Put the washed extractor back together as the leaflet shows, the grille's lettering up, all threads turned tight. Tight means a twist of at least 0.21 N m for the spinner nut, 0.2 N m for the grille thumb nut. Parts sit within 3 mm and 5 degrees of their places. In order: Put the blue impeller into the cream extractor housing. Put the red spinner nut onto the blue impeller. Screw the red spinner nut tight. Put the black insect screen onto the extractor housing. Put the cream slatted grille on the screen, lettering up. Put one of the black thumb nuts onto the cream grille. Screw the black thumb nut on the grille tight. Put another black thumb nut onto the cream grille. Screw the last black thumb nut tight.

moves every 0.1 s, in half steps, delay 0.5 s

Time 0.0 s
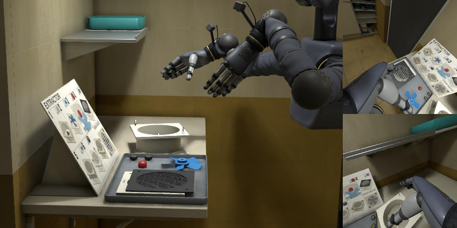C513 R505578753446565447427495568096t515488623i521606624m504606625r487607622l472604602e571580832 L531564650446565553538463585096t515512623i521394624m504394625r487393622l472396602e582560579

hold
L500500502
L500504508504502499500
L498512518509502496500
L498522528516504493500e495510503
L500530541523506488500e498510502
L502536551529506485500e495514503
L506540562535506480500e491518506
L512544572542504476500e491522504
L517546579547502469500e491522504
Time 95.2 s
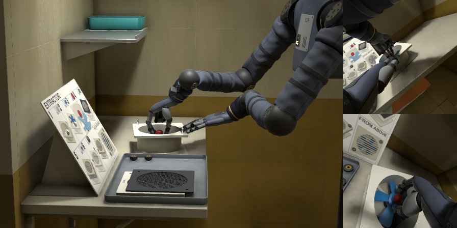C513 R490628746500600501408500539028t515525625i524569625m507568626r490540566l479539559e570588793 L534635738480597515595523478030t556396574i526357597m504346601r483355595l460377585e577593645

Rt502521493i498490497m499487496r500500497l501500497 Lm498518516r500501503
Rt502522492i498489496m499487495 Lr500502503
R498502500500510500500i498489497r500500497l501501497 Lm498518516r500502503
R498502502500528500500t503523491i498488496m500487495r500500497l501501497e490504478 Lm498518516
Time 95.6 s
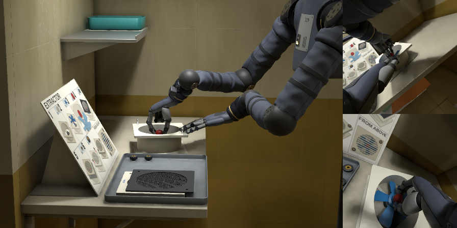C513 R490628746500600501408500539022t515529625i524565626m506567625r490540566l479539559e570588793 L534635738480597515595523478030t556396574i526357597m504346601r482354594l460377585e577593645

R498502502500542500500t504526490i498487496m500486494 Lm498518516r500502503
R498502502500548500500t505528488i498486495m500484493r500500497l500500498 Lr500502502
R497500504500548500500t507529488r500500497l500500498 Lm497518517r500503503
R497500504500548498500t509529488l500500498 Lr499503503
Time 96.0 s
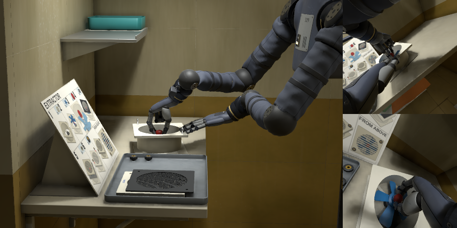C513 R490628746500600501409500541019t514531624i524564625m505565625r490540563l479539556e570589792 L534635738480597515595523478030t556396574i526357597m504346601r483354596l460377585e577593645

R497500504500538498500t511529488r500501498l500501498
hold
R500500502500506500500t514529488i497489496m498483493r500501498
Rt515530488r500501499l500501499
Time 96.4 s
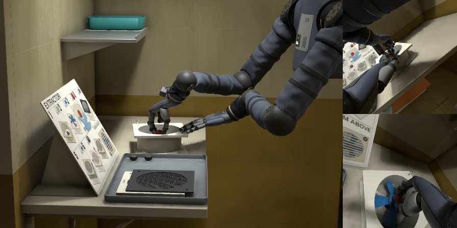C513 R490628746500600500427500568018t509531623i525562625m507565625r490540559l479540554e568591784 L534635738480597515595523478030t556396574i526357597m505346601r483354596l460377585e577593645

Lm498518516r500503503
Rt508516496i498494498m500491497
Rt499500500i500499500m501500500r500500501l500499501 Lr500503503
Rt497498500i500501500m501501500 Lr500503504
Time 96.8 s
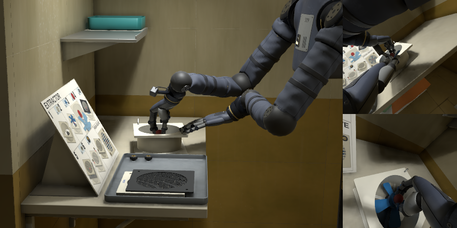C513 R490628746500600500439500579018t508531623i525562624m507566625r490541557l479541552e566591778 L534635738480597515595523478030t556396574i526357597m504346602r482354596l460377585e577593645

Rt497498499i501503500m501503500 Lr500503504
Rt498497499i500504500m500503500 Lm498517515
Rt500492499i500509500m500507499r500499502l501500502
R498502500t504492501i499509501m500505500r500499504l501498503
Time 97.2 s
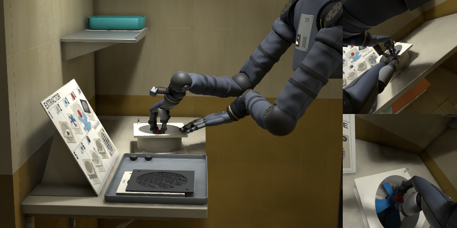C513 R490628746500600500440500580019t511530624i524562624m506566626r490541557l478541551e566591778 L534635738480597515595523478030t556396574i526357597m504347602r482355597l460377585e577593645

Rt505494501i499506501m500503500l501499505
Rt505498501
Rr500500502l500500502 Lm498517514
Rr500500502l500500502
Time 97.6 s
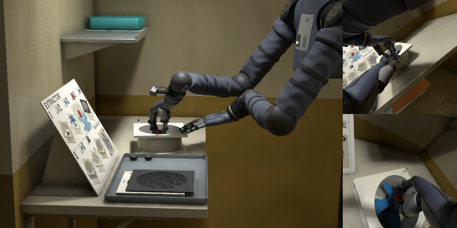C513 R490628747500600500440500580025t508527623i525566625m507570626r491541558l478540552e566591778 L534635738480597515595523478030t556396574i526357597m504347602r482355597l460377585e577593645

Rt501500500
Rr499500502l500500502 Lm498517515r500503503
Rr499500502 Lm498518516
Rr500500502 Lr500504503
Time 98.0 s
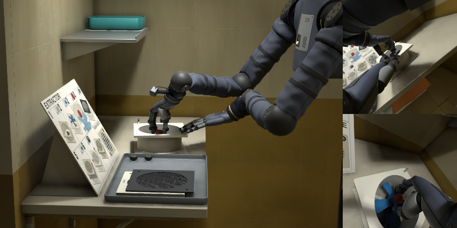C513 R490628746500600500440500580038t514520624i524573626m507574626r491540563l479539558e566591778 L534635738480597515595523478030t556396574i526357597m504347602r482355597l460377585e577593645

R498486502500486500500 L503506495
R498456502500464500500r500500501 L503484495m498518516
R500434502500448500500e496476560 L503464496r500502503
R500424500500442500500 L502450498m498512510r500499500
R500440500500454500500 L500456500m499505504r500497498
R500472500500476500500 L500476500m501490492
R500494500 Lm502485487
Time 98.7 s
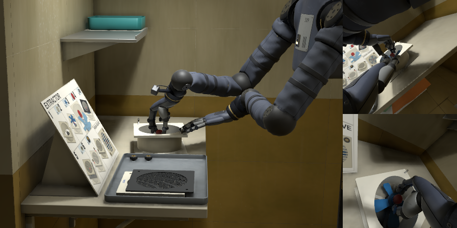C513 R490624746500600500431500572038t515520624i524573626m507574626r490540566l479539559e566590782 L534633738482597515595521478028t556396574i526357597m504351607r482358599l460377585e577593644

Lr500500499
Lm501493492
hold
Lm500498498
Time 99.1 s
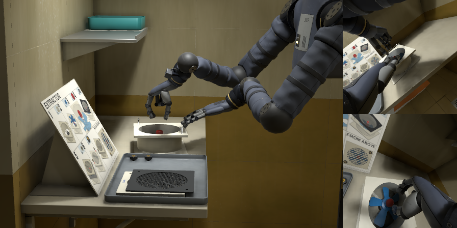C513 R490612747500600501411499547038t515520624i524573626m507574626r490540566l479539559e565585792 L535625738485598514596518478023t556396574i526357597m503361615r482356598l460377585e575591645

R502500498
hold
hold
hold
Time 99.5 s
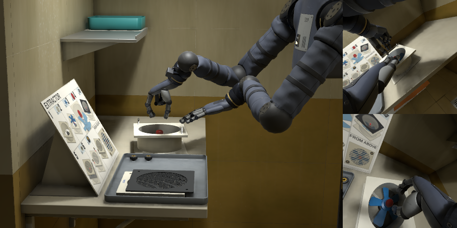C513 R490612747500600501411500546038t515520624i524573626m507574626r490540566l479539559e565585792 L535625738485598514596518478029t556396574i526357597m504348602r482356597l460377585e575591645

Lt503501501i500501502m500502502
Lt518518511i496509510m499522517r500508508l500501501
Lt521547530i492523520m499569522r502547523l502521515
Lt500576544i490532523m501600491r506591505l511563514
Lt458591541i493524515m503582460r507591466l517579485
Lt445573522i496518508m503542451r505556447l514560460
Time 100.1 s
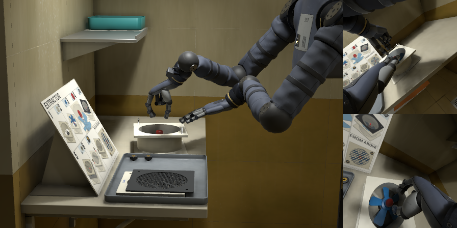C513 R490612746500600501411500546038t515520624i524573626m507574626r490540566l479539559e565585792 L535625738485598514596518478030t556396574i526357597m504346602r482356597l460377585e575591645

Lt454543505r502516461l511523461
Lt478520497l505502482
Lt490508498l501500495
Rt500499500i499502500m500499499
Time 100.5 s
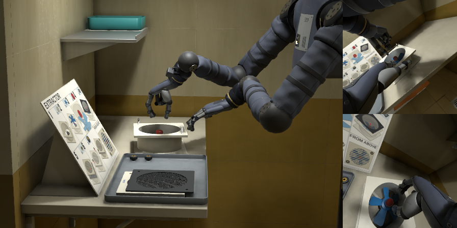C513 R490612746500600501411500546038t515520624i524573626m507574626r490540566l479539559e565585792 L535625738485598514596517478029t572452611i517382618m504434614r486426616l467419604e575591645

Rt500492501i498510501m499490495 Ll500500499
Rt500481501i496521501m498478479 Lt499500500
Rt500473499i493525499m499472461
Rt500475498i494522497m501481456
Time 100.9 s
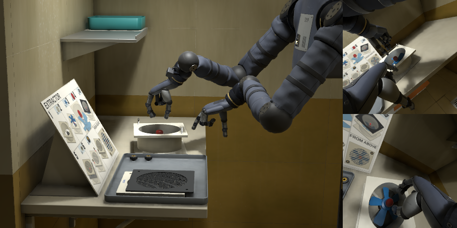C513 R490612746500600501411500546038t515520624i524573626m507574626r490540566l479539559e565585792 L535625738485598514596518478070t519510624i515395623m506456575r490460567l479461561e575591645

Ri495513497m501493471
Rm501499490
Rm500500497
hold
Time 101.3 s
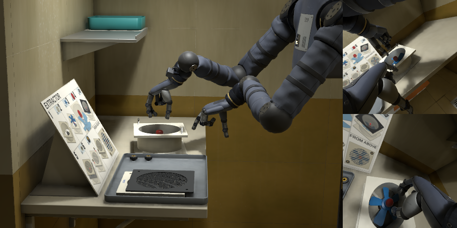C513 R490612746500600501411500546049t515508626i521588627m505557612r490540566l479539559e565585792 L535625738485598514596518478072t515512623i515395623m506456574r490460566l478461560e575591645

hold
hold
R493496486496500499500t500510502i500495502 L500472500t500494501i500511502
R484492468492498498500i500488502 L497444495500498500500t500492501i500508502e480486500
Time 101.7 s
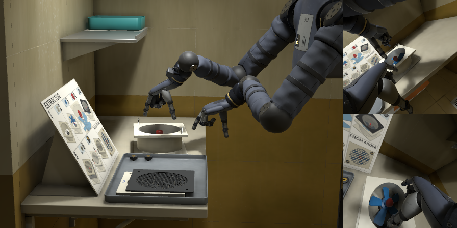C513 R490612746500600501411500546072t515488623i515606624m506544575r490540566l479539559e565585792 L535625738485598514596518478072t515512623i515395623m506456574r490460566l478461560e575591645

R475486450490496500500t500508501 L483432472505492497500t500497501i500508502m500500499r500500499l501500499e477482483
R467484438487496502500t500504500i500495500 L468436445509486494500t500497500i500503500m499500500r501500500
R467484432487496504500t500501500i500501500m500500499 L456448422512482492500t500498500i500502500r500500499
R470486435487496504500t500501500i500501500r500500499l500500499 L450460413512478492500t500497500i500501500m500500499l500500499
R478492438487496502500i500498500r500501500l501500500 L447468408512476492500t500498500m501500500r499500500l500500501e503486433
R483498442487498502500i500498500m500500499r500500499 L447474408512478490500i500502500l500499500e506482432
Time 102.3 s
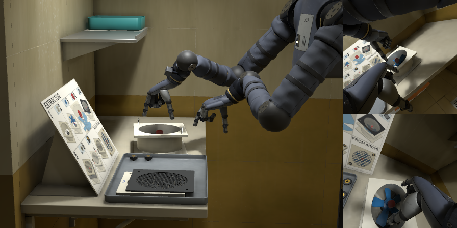C513 R488611742501600497411502546059t515496625i515597626m506544575r490540566l479539559e563585788 L534617737485598514596518479061t515506624i515403625m506456574r490460566l478461560e571589644

R486504440487498504500l500500499 L449480406512480490500m500500499l500500499e512482429
R490510439487496504500i500501500m500500501r500500501l500500501 L452486403512482492500t500498500i500501500m499500500l500500499e519482426
R494514440487496502500i500499500m500500501r500500501l500501500 L457492398512486492500i500499500l500501500
R498518438487498502500i500499500m500500499r500500499l501500500 L462496396512490492500m500500501
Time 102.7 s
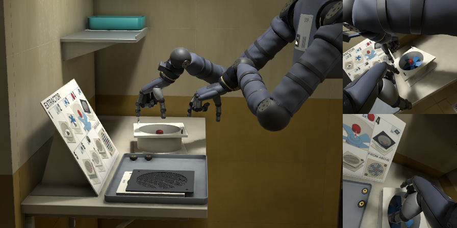C513 R481608728499599487410505543056t515498625i515595626m506544574r490540565l478539559e558584778 L525607720488597521599513495058t515504624i515405625m506456574r490460565l479461559e572586631

R502522439487498504500r500500499l500500499 L466504395511494494500
R506528440487498504500r500500499e507508473 L468510396511496494500l501500500
R506528440487498504500i500501500m500500501r500500501l500500501 L468510396511496496500
R508528440487496504500m500500502 L468510396511498496500
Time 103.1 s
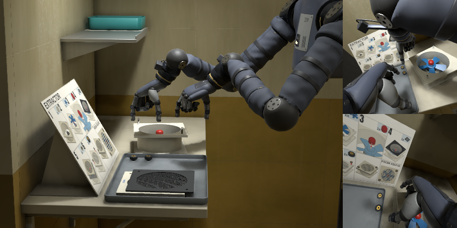C513 R478610714499598478409508540055t515499625i515594626m506544574r490540566l479539559e556585770 L514603700491595528599506510055t516502625i515407625m506456573r490460566l478461559e576582615

R513526444487494504500 L470514394511500496500e537460436
R519524445487494504500 L472516394511500496500
R523522445489492506500 L476520395511502496500
R529518447488488508500 L482526396511506498500
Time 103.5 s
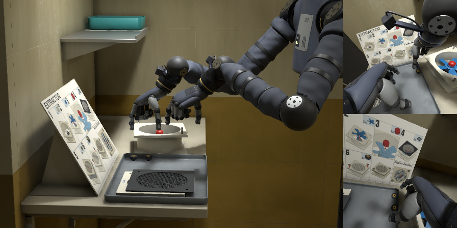C513 R479615701498595469408510538055t515499625i515593626m506544573r490540565l479539559e558586763 L507604677494593536599500515055t516501624i515406625m506456574r490460566l479461559e585577599

R535516450486486507500 L486534395510510502500
R538514451486486507500 L492538396509512504500
R544512454488484510500e527518506 L494540399509514504500
R550508455487482512500e530518514 L492542398509514506500
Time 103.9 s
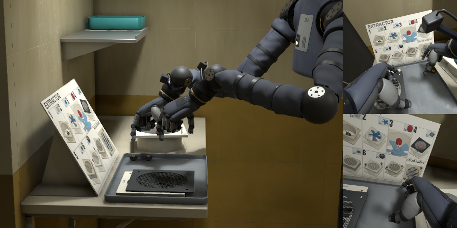C513 R482620688497592460406511533055t515499625i515594626m506544574r490540566l479539560e562589758 L501607655497590544599496515055t515501624i515406625m506456574r490460566l479461559e593569587

R551508459487480514500 L493544401511514506500
R548510463487482514500 L494544407509514506500
R534518474492488509500 L497542432507510505500
R517522487495494503500 L500538459504506503500
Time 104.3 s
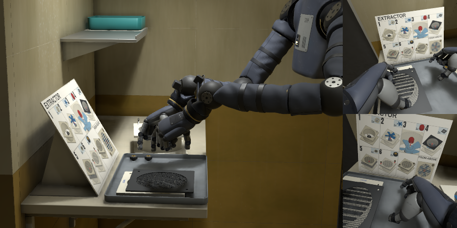C513 R490623677496588452403508522055t515499625i515594626m506544574r490540566l479539560e567593757 L499614633500586550600496507055t515501624i515406625m506456574r490460566l479461559e599563582

R505514495 L499524484
R502506500 L499508496500502500500
hold
L500498502
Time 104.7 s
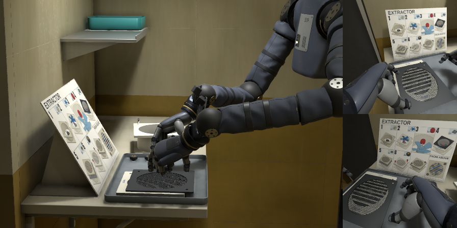C513 R500625668495583444400500509055t515499625i515594626m506544574r490540566l479539560e574597759 L498623612501583556600500497055t515501624i515406625m506456574r490460566l479461559e598568584

hold
hold
hold
R498498500
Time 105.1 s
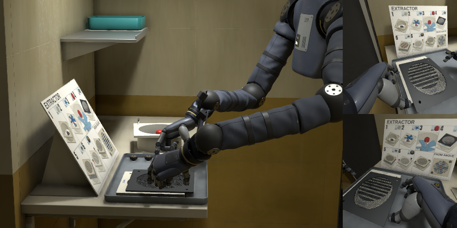C513 R501628667496582443400499507055t515499625i515594626m506544574r490540566l479539560e574598759 L498627609502582558600501495055t515501624i515406625m506456574r490460566l479461559e597569586

hold
hold
hold
R502510500500500502500 L502510500
R502520500 L504520503
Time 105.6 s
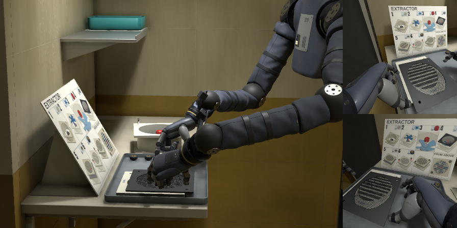C513 R501628667496582443400499507055t515499625i515594626m506544574r490540566l479539560e574597759 L498627609502582558600501495055t515501624i515406625m506456574r490460566l479461559e597569586

R502524498 L504524503
R501520496500498500500 L502522502
R501520496 L502520502
R501520496 L502518502498500500500
